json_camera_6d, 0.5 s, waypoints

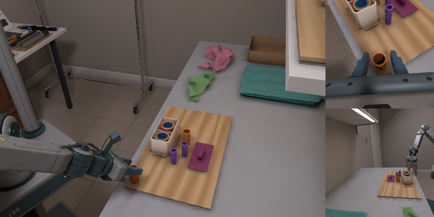R -93 182 917, 56 23 79, 69 40 -60, 44. Camera 761, -4 -81 -59
{"arm": {"position": [-0.093, 0.182, 0.917], "rotation": [0.457, -0.887, -0.065, 0.690, 0.400, -0.604], "gripper": 0.044}}

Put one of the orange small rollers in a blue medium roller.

{"arm": {"position": [-0.091, 0.170, 0.911], "rotation": [0.458, -0.887, -0.065, 0.689, 0.400, -0.604], "gripper": 0.024}}
